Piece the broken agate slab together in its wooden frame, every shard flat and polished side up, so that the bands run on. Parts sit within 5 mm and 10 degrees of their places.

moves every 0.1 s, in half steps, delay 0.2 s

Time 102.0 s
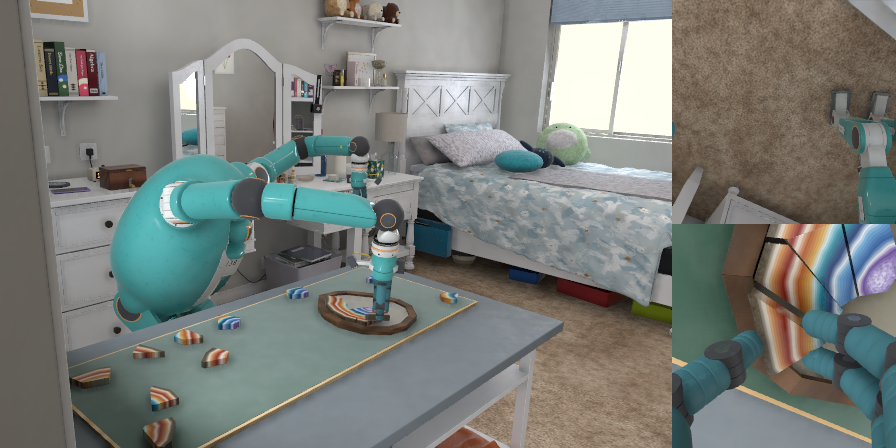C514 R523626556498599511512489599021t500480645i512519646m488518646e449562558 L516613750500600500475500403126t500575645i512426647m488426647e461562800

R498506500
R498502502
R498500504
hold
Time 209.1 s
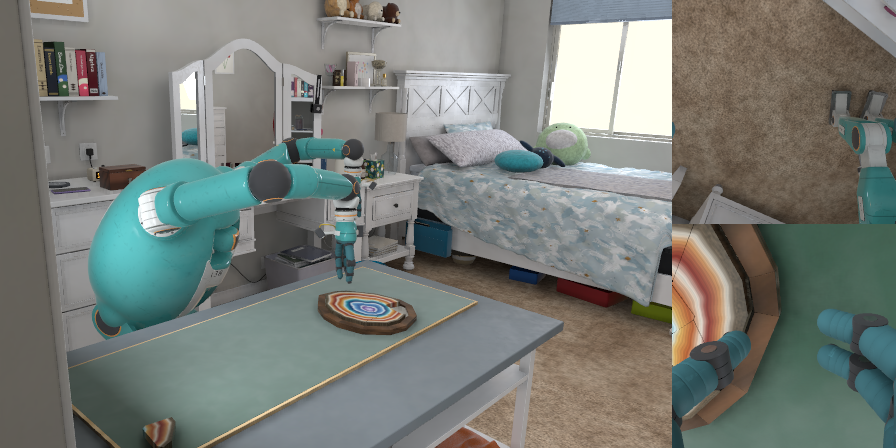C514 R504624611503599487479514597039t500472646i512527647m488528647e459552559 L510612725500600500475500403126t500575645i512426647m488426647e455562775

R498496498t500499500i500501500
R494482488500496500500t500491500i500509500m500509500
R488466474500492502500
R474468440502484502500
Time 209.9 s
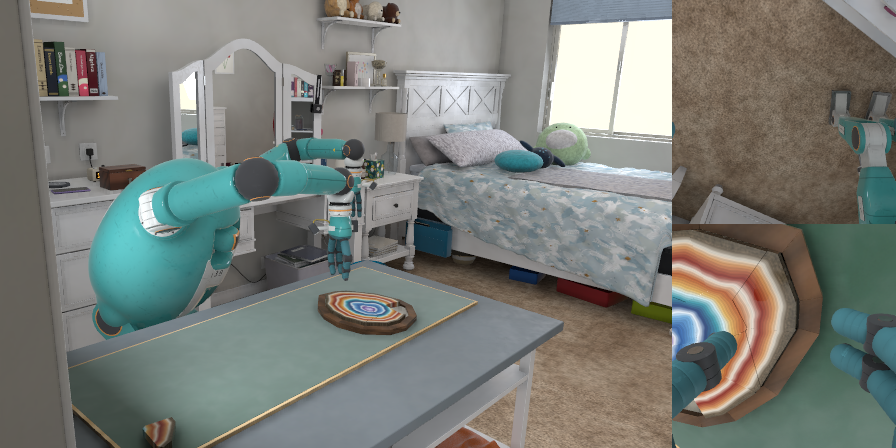C514 R499618599503599488468512594055t500463646i512536647m488536647e451549547 L510613725500600500475499403126t500575645i512426647m488426647e455562775

R449500388502470506500
R449500388502470504500
R449502384500468504500
R451500386500468504500
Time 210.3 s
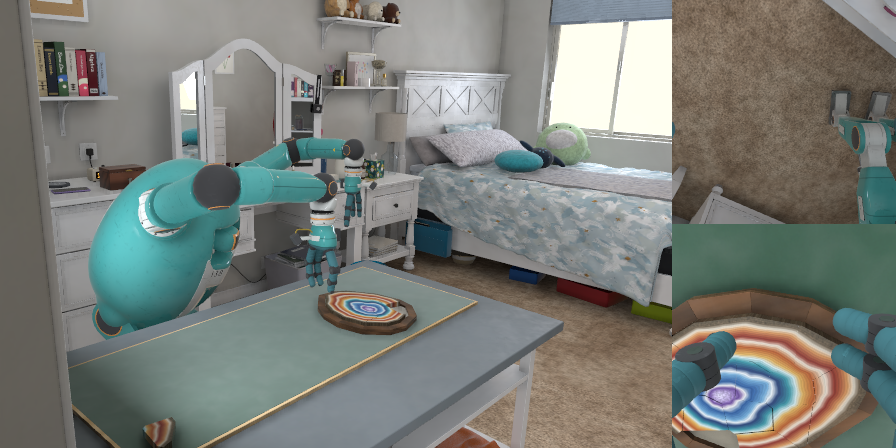C514 R488618575503599490447510584056t500463646i512536647m488536647e433551529 L510613725500600500475499403126t500575645i512426647m488426647e455562775

R451500388502470504500
R449500388502470504500
R449500386500468504500
R449500386500468504500
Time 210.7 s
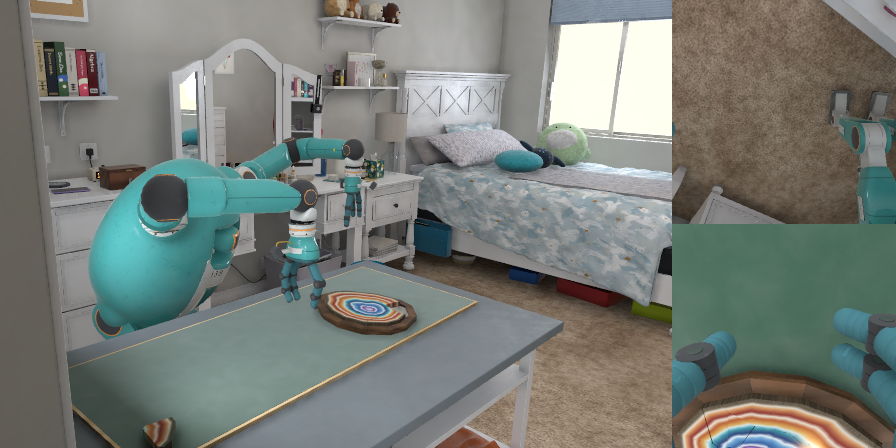C514 R477618551503600492429507570056t500463646i512536647m488536647e411554517 L510613725500600500475499403126t500575645i512426647m488426647e455562775

R451500388502468504500
R451500386502468502500
R451500388500468502500
R449500388500468502500
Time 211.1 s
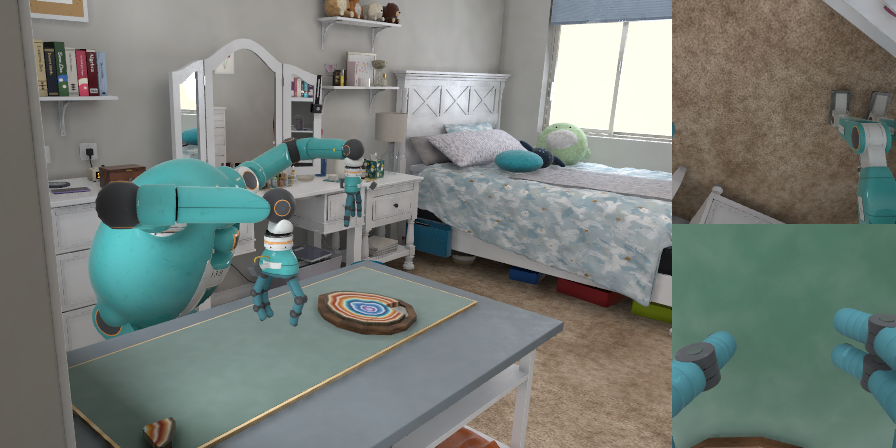C514 R466618526501600494415504552056t500463646i512536647m488536647e392557514 L510613725500600500475499403126t500575645i512426647m488426647e455562775

R449500386502468502500
R449500386502470502500
R451500388500470502500e480508500
R449500388500468502500e488510500
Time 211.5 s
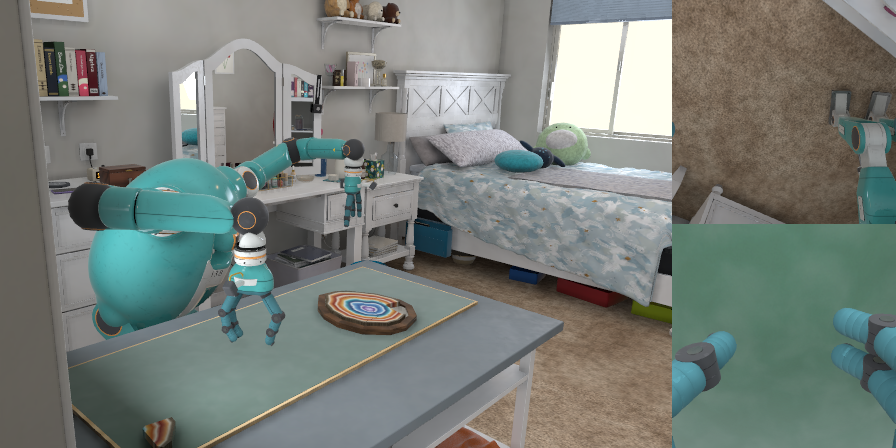C514 R455618502502600496405503532056t500463646i512536647m488536647e380558514 L510613725500600500475500403126t500575645i512426647m488426647e455562775

R451500388500466502500
R449502386500468502500
R451500388502468502500
R455500396502470502500
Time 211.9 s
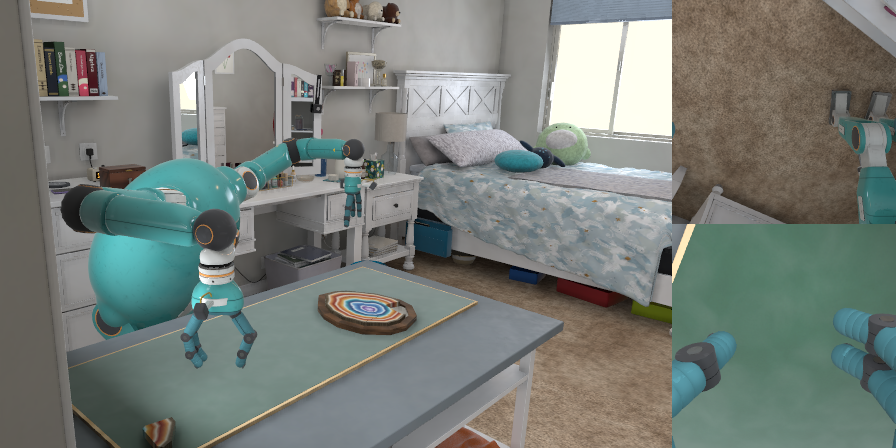C514 R444618478501600498400501509056t500463646i512536647m488536647e377559514 L510613725500600500475500403126t500575645i512426647m488426647e455562775

R459500404500474502500
R465500422498478500500
R474500442500482500500
R486498464
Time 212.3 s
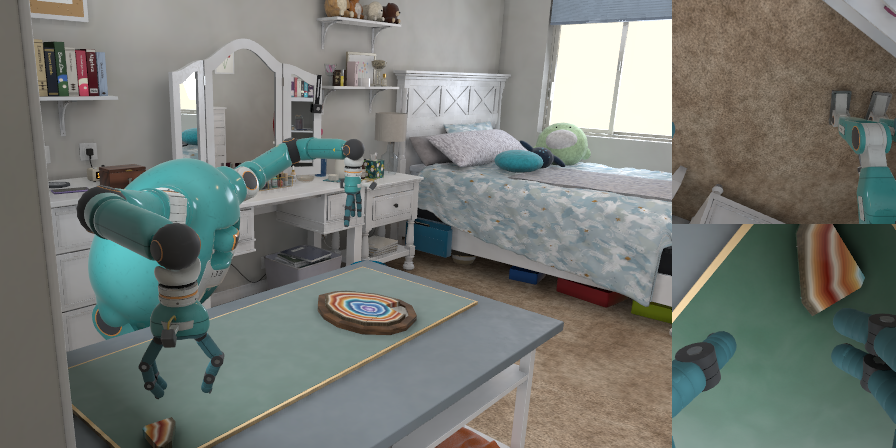C514 R434618455500600500401500488056t500463646i512536647m488536647e387560513 L510613725500600500475500403126t500575645i512426647m488426647e455562775

R496500486498496500500
hold
hold
R494514506
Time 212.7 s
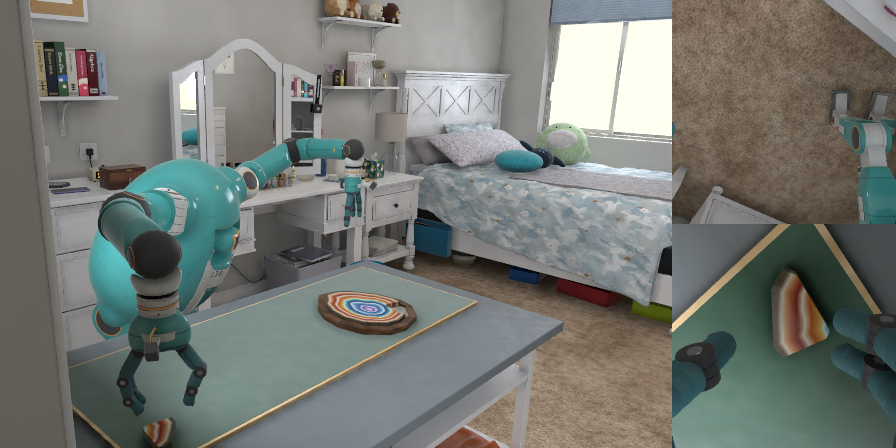C514 R430618447500600500402500480056t500463646i512536647m488536647e395562513 L510613725500600500475500403126t500575645i512426647m488426647e455562775

R488534514
R482550520
R480558522
R486550514
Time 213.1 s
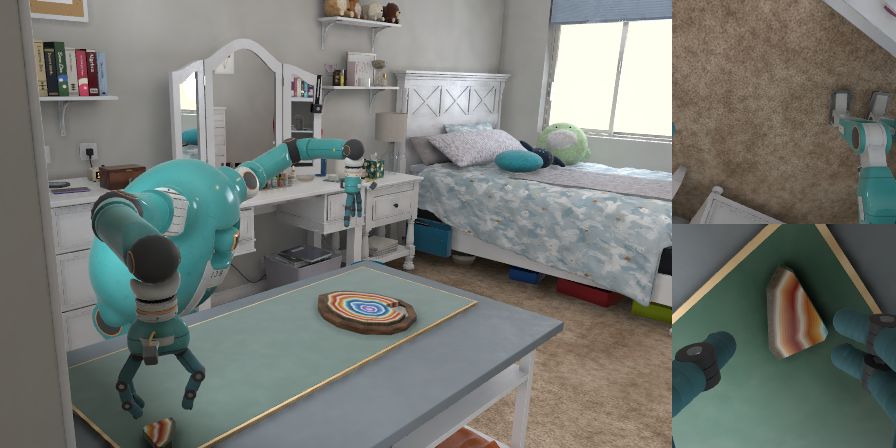C514 R429621448500600500402500480056t500463646i512536647m488536647e390561513 L510613725500600500475500403126t500575645i512426647m488426647e455562775

R496536506
R502520500
hold
R500500500
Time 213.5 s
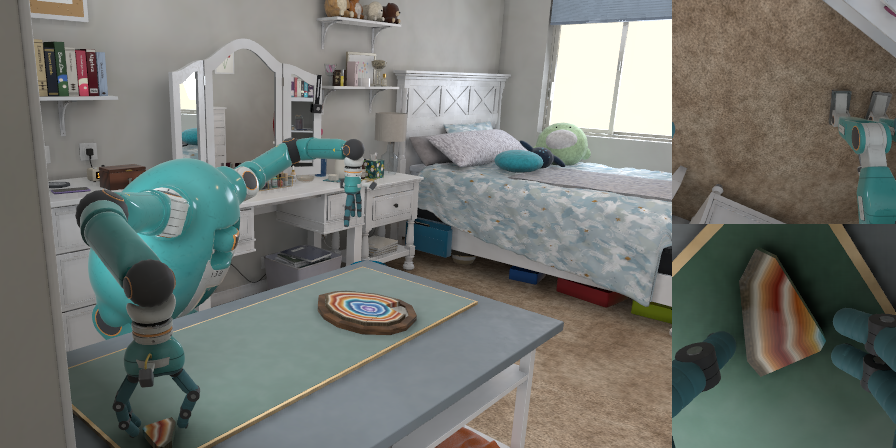C514 R426632451500600500402500480056t500463646i512536647m488536647e385561513 L510613725500600500475500403126t500575645i512426647m488426647e455562775

hold
Rt500504500i500496500m500496500
Rt500505500i500495500m500495500
Rt500505500i500495500m500495500
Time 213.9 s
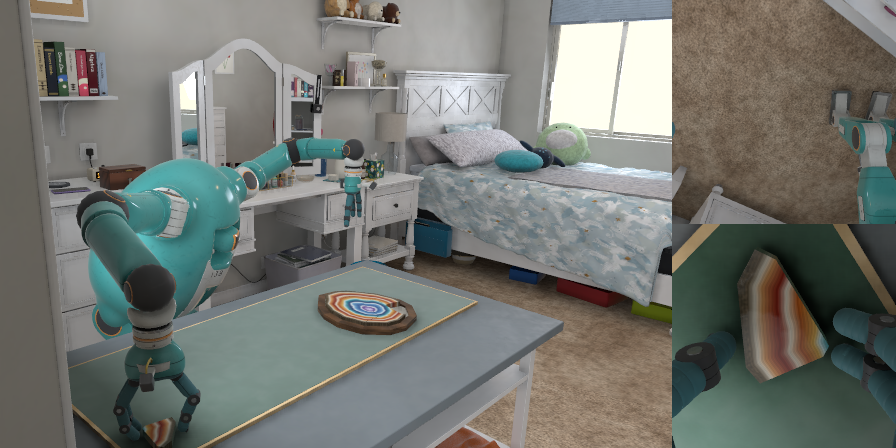C514 R426633451500600500402500480056t500463646i512536647m488536647e385562513 L510613725500600500475500403126t500575645i512426647m488426647e455562775

Rt500505500i500495500m500495500
Rt500505500i500495500m500495500
Rt500506500i500495500m500495500
Rt500500499i500495500m500500499
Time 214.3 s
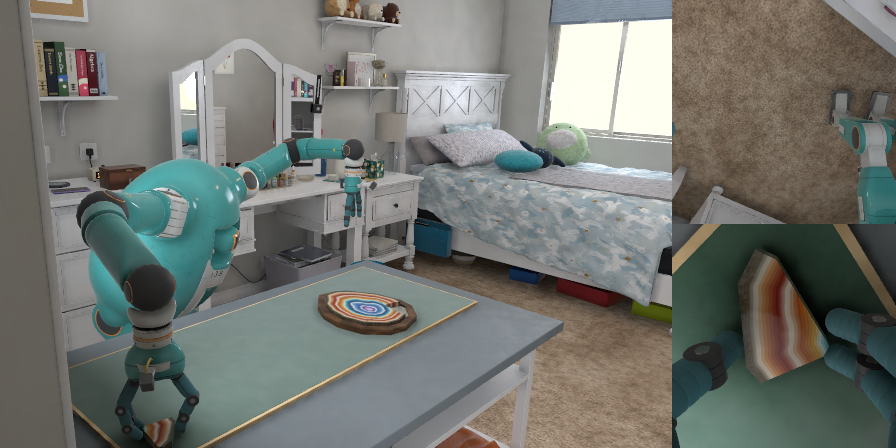C514 R426633451500600500402500480046t500468646i512531647m488531647e385562513 L510613725500600500475500403126t500575645i512426647m488426647e455562775

Ri500495500m500500499
Rt500504499i500499499m500498499
Rt500510499i500497499m500494500
Rt500514497i500494498m500492499
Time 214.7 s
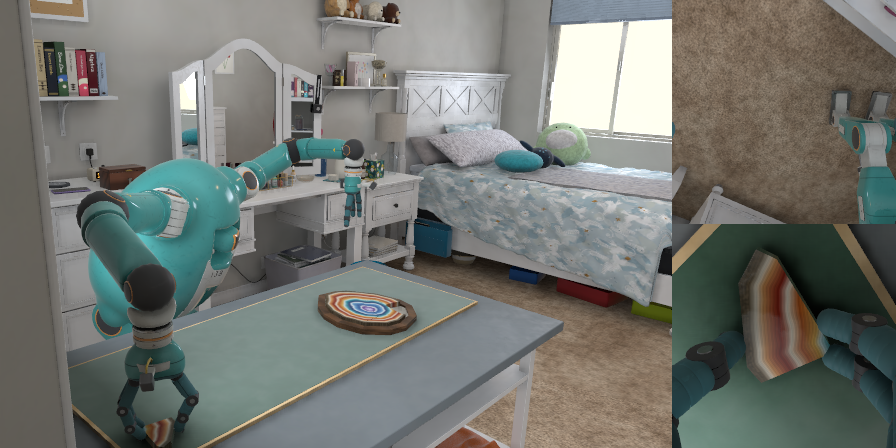C514 R426633451500600500402500480043t500469645i512526647m488531646e385562513 L510613725500600500475500403126t500575645i512426647m488426647e455562775

Rt500513497i500492498m500490498
Ri500491498
hold
Rm500490498
hold
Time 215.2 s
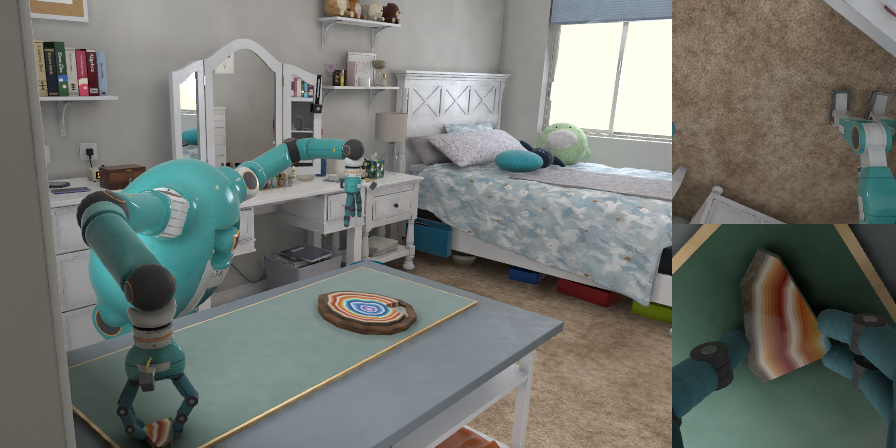C514 R426633451500600500402500480040t500472645i512527647m488530646e385562513 L510613725500600500475500403126t500575645i512426647m488426647e455562775

hold
R500474500
R506452508
R532456538
R561472572500502502500
R579486593
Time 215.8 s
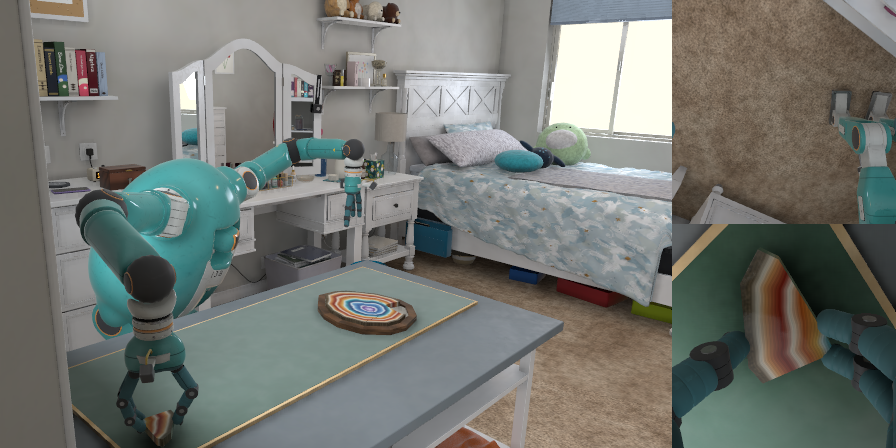C514 R427628452500600500402500480040t500472645i512526647m488530646e384561513 L510613725500600500475500403126t500575645i512426647m488426647e455562775

R585494599
R585500599502502502500
R585500599
R585500599500502502500
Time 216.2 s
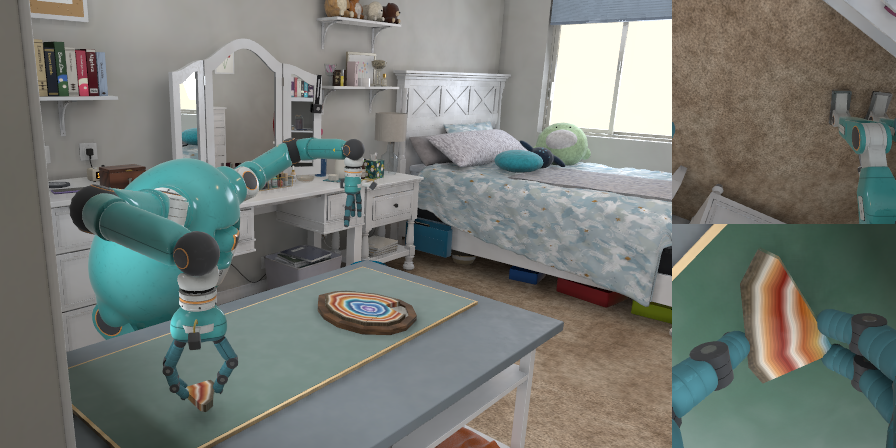C514 R442624470499600499402499481040t500472645i512526647m488530646e382559514 L510613725500600500475500403126t500575645i512426647m488426647e455562775

R583500601e546494502
R583500599502502502500
R587496603
R585500601500502502500
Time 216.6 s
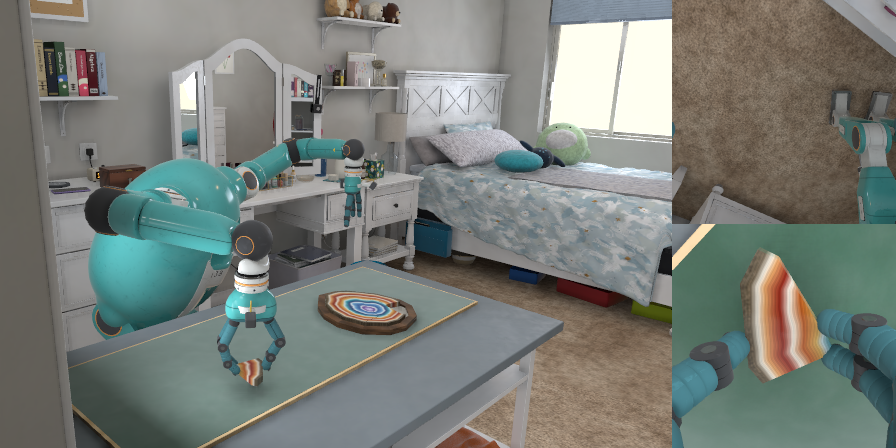C514 R460624491497600499402497482040t500472645i512526647m488530646e390559513 L510613725500600500475500403126t500575645i512426647m488426647e455562775

R583500599
R585500599502502500500e586494521
R585500599502502502500e590492529
R585498599500502502500
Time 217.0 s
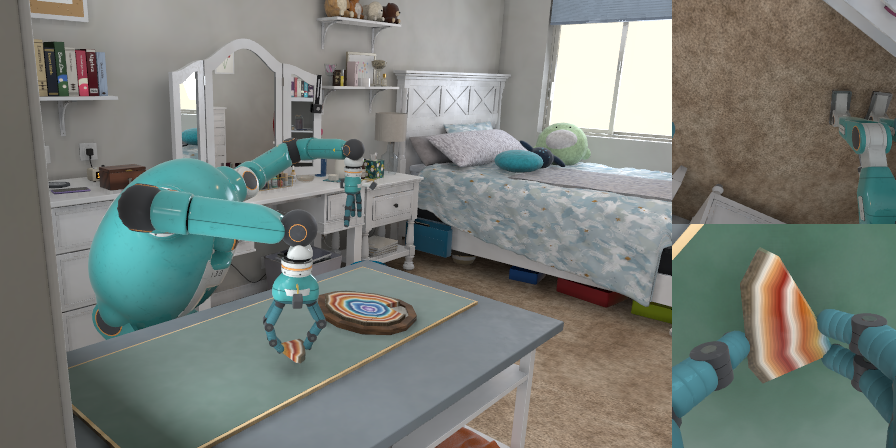C514 R478624512496600499402496483040t500472645i512526647m488530646e406558515 L510613725500600500475500403126t500575645i512426647m488426647e455562775

R583500601
R583500599500502500500
R583500599
R585500599500502502500
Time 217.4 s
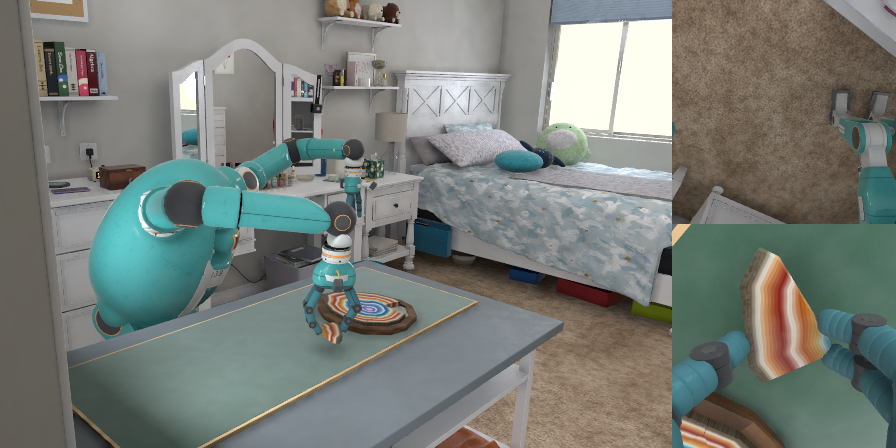C514 R496624534495600500401495484040t500472645i512526647m488530646e426557522 L510613725500600500475500403126t500575645i512426647m488426647e455562775

R585498599e591502581
R583500599
R583498599500502500500
R581500597
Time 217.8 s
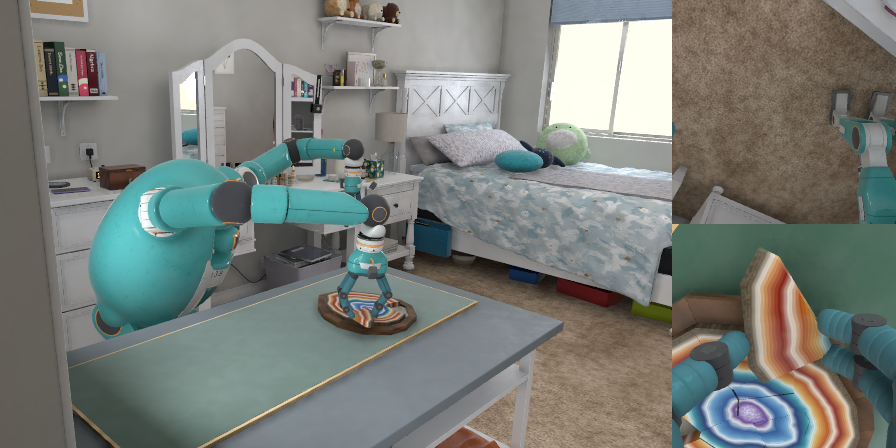C514 R514624555493600500401493486040t500472645i512526647m488530646e446559537 L510613725500600500475500403126t500575645i512426647m488426647e455562775

R577500591
R561500570500500500500
R542500548500502500500
R522500522
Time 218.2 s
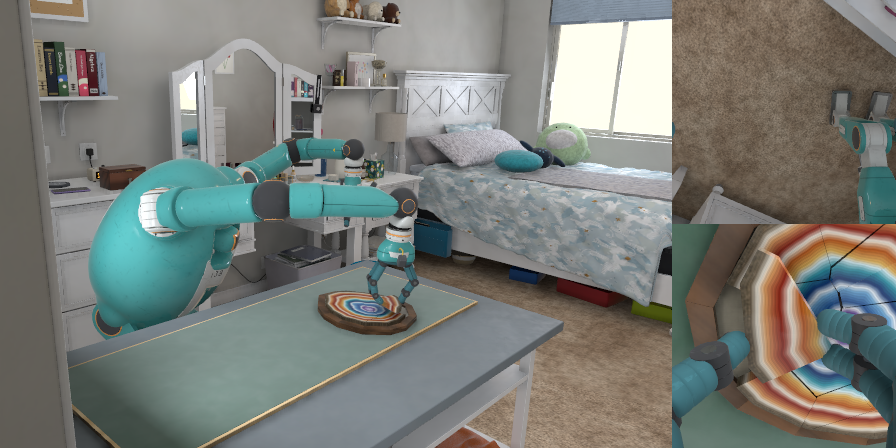C514 R532624575492600500401492487040t500472645i512526647m488530646e463563560 L510613725500600500475500403126t500575645i512426647m488426647e455562775

R508500506
hold
hold
R494504490498502498500
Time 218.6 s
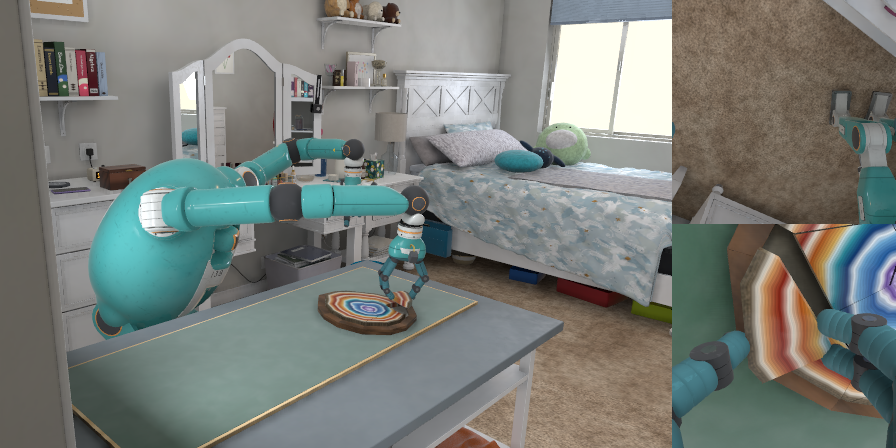C514 R537624582492600500401492488040t500472645i512526647m488530646e468567573 L510613725500600500475500403126t500575645i512426647m488426647e455562775

R490508484498504498500
R492506484
R496504494
R498506500
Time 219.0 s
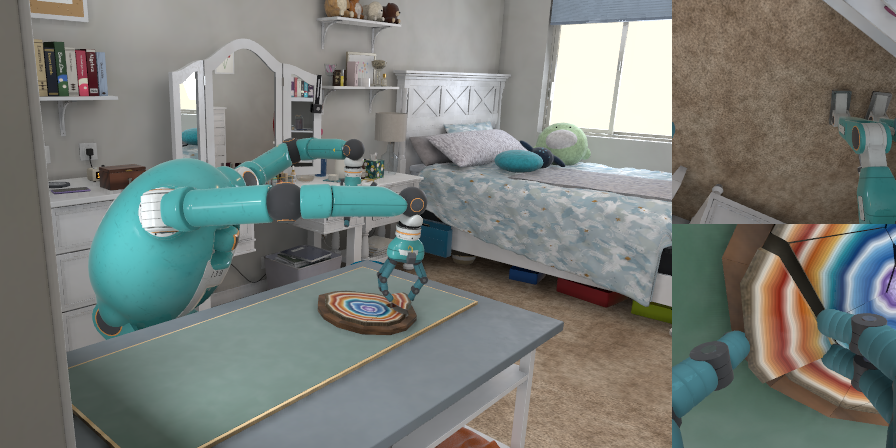C514 R536625580493600499401493489040t500472645i512526647m488530646e466566569 L510613725500600500475500403126t500575645i512426647m488426647e455562775

R500510502
R500512500
R500510500
R500506500t500511497i500492498m500489497
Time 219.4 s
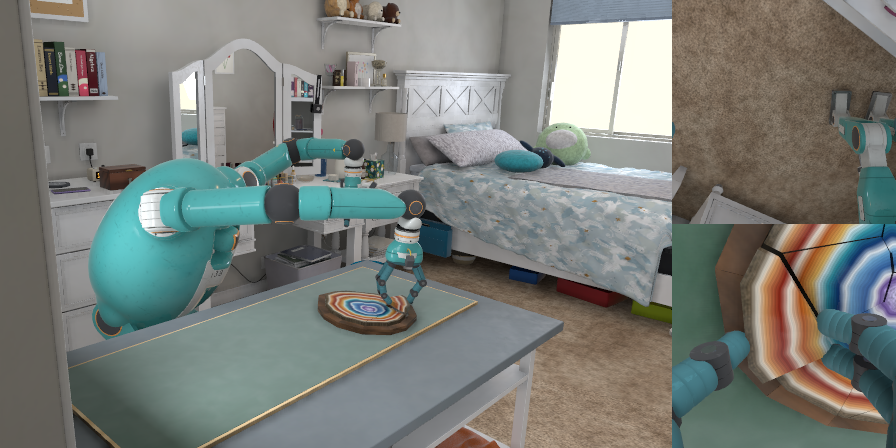C514 R536627579493600499401493489040t500472645i512526647m488530646e466566567 L510613725500600500475500403126t500575645i512426647m488426647e455562775

R498502500
hold
R498500500498500502500
R498500502498500504500
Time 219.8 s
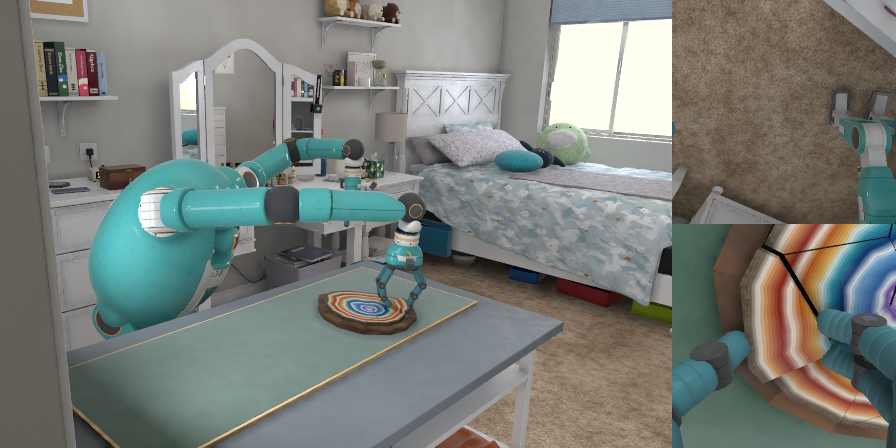C514 R536628580493600499401493489040t500471645i512526647m488530646e466567567 L510613725500600500475500403126t500575645i512426647m488426647e455562775

R500500502498500504500
R504502500498500508500
R502504500496500510500
R500502502498500508500
